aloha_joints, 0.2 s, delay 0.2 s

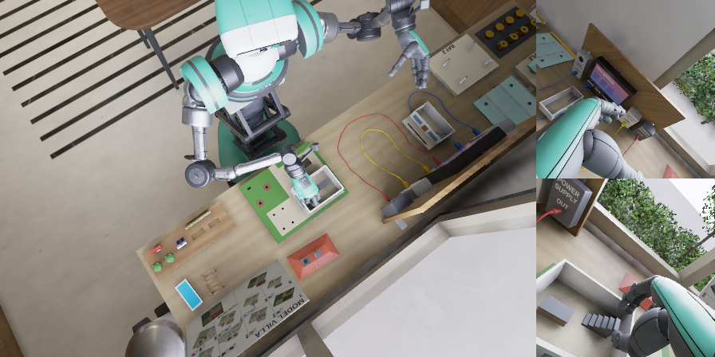R joints 59 36 -58 117 21 -88 61, 538 -81 101, 18 -2 -98, 98 0 18, 32, tips 15 23 124, 23 70 125, 6 71 125, -10 40 66, -22 39 59. L joints 41 63 23 127 76 -97 107, 446 314 425, 55 -72 -43, -67 -68 29, 96, tips 15 12 123, 21 -106 124, 4 -106 125, -13 -107 122, -28 -104 102. Torso joints 230. Base. Camera 640 -355 1261, -21 15 -97, 57 82 1
[0.714, 1.100, 0.402, 2.208, 1.328, -1.687, 1.869, 1.00, 0.015, 0.012, 0.123, 0.021, -0.106, 0.124, 0.004, -0.106, 0.125, -0.013, -0.107, 0.122, -0.028, -0.104, 0.102, 1.030, 0.635, -1.011, 2.042, 0.365, -1.528, 1.067, 0.33, 0.015, 0.023, 0.124, 0.023, 0.070, 0.125, 0.006, 0.071, 0.125, -0.010, 0.040, 0.066, -0.022, 0.039, 0.059, 0.230, 0.000, 0.000, 0.000]

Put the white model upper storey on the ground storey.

[0.570, 1.085, 0.430, 2.174, 1.204, -1.725, 1.822, 0.98, 0.015, 0.007, 0.124, 0.021, -0.102, 0.125, 0.004, -0.104, 0.125, -0.013, -0.105, 0.122, -0.028, -0.103, 0.103, 1.074, 0.770, -0.898, 2.105, 0.528, -1.535, 0.990, 0.33, 0.015, 0.023, 0.124, 0.023, 0.070, 0.125, 0.007, 0.070, 0.125, -0.010, 0.040, 0.066, -0.022, 0.039, 0.059, 0.231, 0.000, 0.000, 0.000]
